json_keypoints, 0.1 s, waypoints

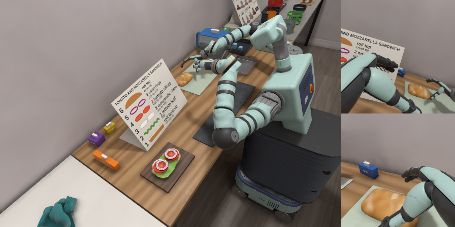R 686 -3 85, 2 70 -71, 100 2 5, 81, tips 13 -19 98, 18 100 98, 3 99 100. L 450 207 309, 40 -77 -49, -87 -49 6, 81, tips 13 10 103, 18 -89 104, 3 -89 105. Base. Camera -4 1037 887, 47 -55 -69, -81 -58 -9
{"right": {"points": [684.1, -87.8, 170.3, 636.0, -4.4, 82.7, 736.5, -2.4, 87.3], "thumb": [12.7, -19.4, 98.1], "index": [17.7, 99.9, 98.0], "middle": [3.3, 99.4, 99.6]}, "left": {"points": [401.1, 300.1, 367.5, 405.9, 182.5, 311.9, 493.4, 231.9, 306.1], "thumb": [12.7, 10.3, 103.3], "index": [17.8, -89.0, 104.3], "middle": [3.4, -89.5, 105.3]}, "base": [0.0, 0.0, 0.000]}

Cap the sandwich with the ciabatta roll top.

{"right": {"points": [700.2, -79.9, 143.6, 654.6, 4.5, 55.7, 755.0, 5.7, 62.4], "thumb": [12.7, -19.9, 98.1], "index": [17.7, 97.3, 99.6], "middle": [3.3, 98.0, 100.0]}, "left": {"points": [399.9, 300.0, 367.9, 404.7, 182.5, 312.4, 492.1, 232.0, 306.3]}, "base": [0.2, -0.5, 0.000]}
